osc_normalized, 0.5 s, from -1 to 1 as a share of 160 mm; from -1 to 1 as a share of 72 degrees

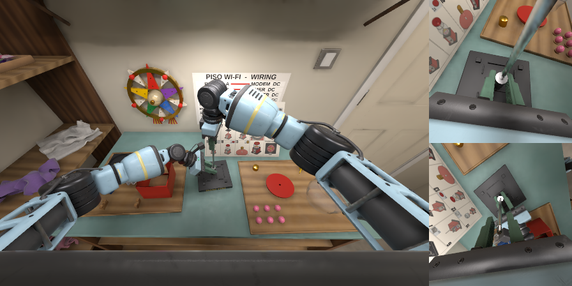R 525 6 229, 1 0 -100, -96 26 -1, 25. L 527 3 58, 8 -77 -64, -99 -10 0, 20. Base. Head 0 44. Camera 120 0 628, 72 0 -70, 0 -100 0

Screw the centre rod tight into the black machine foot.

[0.003, -0.001, -0.001, 0.000, 0.000, 0.000, 0.54, 0.003, 0.000, 0.000, 0.000, 0.001, -0.160, 1.00, 0.000, 0.000, 0.000, 0.000, 0.000]
